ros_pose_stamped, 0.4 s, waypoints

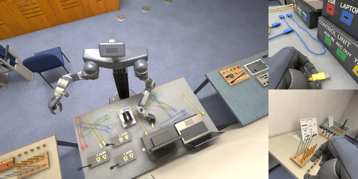R 412 -470 429, 47 -3 -88, 61 -72 34, 16, tips 15 25 125, 15 69 126, 7 44 74, -10 40 66, -21 39 59. L 456 329 15, 60 11 -79, 18 -98 0, 2, tips 15 -35 124, 17 -59 125, 7 -44 71, -10 -40 63, -21 -39 57. Base. Camera 734 128 1477, -43 1 -90, 4 100 0
right_pose: {position: {x: 0.4115, y: -0.4701, z: 0.4289}, orientation: {x: 0.900, y: 0.363, z: 0.219, w: 0.103}}
right_gripper: {position: 0.0163}
right_thumb: {thumb_x: 0.0150, thumb_y: 0.0249, thumb_z: 0.1246}
right_index: {index_x: 0.0151, index_y: 0.0686, index_z: 0.1257}
right_middle: {middle_x: 0.0065, middle_y: 0.0437, middle_z: 0.0738}
right_ring: {ring_x: -0.0098, ring_y: 0.0401, ring_z: 0.0661}
right_little: {little_x: -0.0211, little_y: 0.0394, little_z: 0.0592}
left_pose: {position: {x: 0.4561, y: 0.3294, z: 0.0148}, orientation: {x: -0.942, y: -0.086, z: -0.323, w: 0.031}}
left_gripper: {position: 0.0019}
left_thumb: {thumb_x: 0.0151, thumb_y: -0.0347, thumb_z: 0.1236}
left_index: {index_x: 0.0173, index_y: -0.0595, index_z: 0.1250}
left_middle: {middle_x: 0.0066, middle_y: -0.0437, middle_z: 0.0714}
left_ring: {ring_x: -0.0097, ring_y: -0.0399, ring_z: 0.0632}
left_little: {little_x: -0.0208, little_y: -0.0390, little_z: 0.0572}
base: {forward: 0.0000, left: 0.0000, turn_left: 0.000}

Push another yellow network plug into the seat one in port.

right_pose: {position: {x: 0.4113, y: -0.4699, z: 0.4290}, orientation: {x: 0.900, y: 0.363, z: 0.219, w: 0.103}}
right_gripper: {position: 0.0160}
right_thumb: {thumb_x: 0.0152, thumb_y: 0.0249, thumb_z: 0.1246}
right_index: {index_x: 0.0147, index_y: 0.0691, index_z: 0.1254}
right_middle: {middle_x: 0.0065, middle_y: 0.0439, middle_z: 0.0732}
right_ring: {ring_x: -0.0098, ring_y: 0.0400, ring_z: 0.0661}
right_little: {little_x: -0.0209, little_y: 0.0394, little_z: 0.0592}
left_pose: {position: {x: 0.4560, y: 0.3293, z: 0.0149}, orientation: {x: -0.942, y: -0.086, z: -0.324, w: 0.031}}
left_gripper: {position: 0.0000}
left_thumb: {thumb_x: 0.0182, thumb_y: -0.0575, thumb_z: 0.1153}
left_index: {index_x: 0.0197, index_y: -0.0365, index_z: 0.1151}
left_middle: {middle_x: 0.0065, middle_y: -0.0437, middle_z: 0.0673}
left_ring: {ring_x: -0.0097, ring_y: -0.0399, ring_z: 0.0591}
left_little: {little_x: -0.0207, little_y: -0.0391, little_z: 0.0542}
